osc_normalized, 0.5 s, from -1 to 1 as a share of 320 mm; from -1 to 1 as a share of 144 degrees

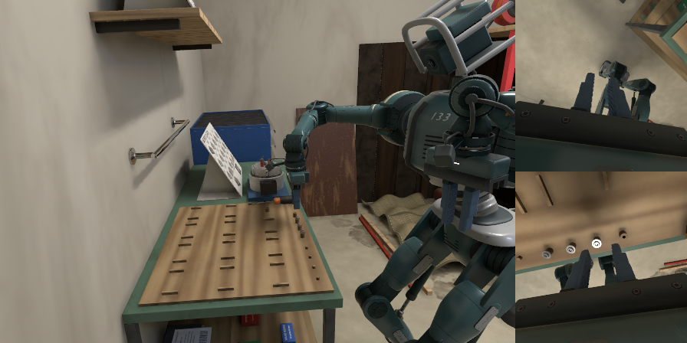R 432 -198 80, -1 0 -100, -11 -99 0, 32. L 298 362 266, -1 0 -100, 30 -95 -1, 21. Base. Camera 703 823 536, -13 -94 -30, -99 16 -5

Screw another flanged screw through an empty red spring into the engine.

[-0.003, 0.024, -0.026, 0.001, 0.001, 0.003, 0.42, 0.000, 0.000, 0.000, 0.000, 0.000, 0.000, 0.62, 0.000, 0.000, 0.000]
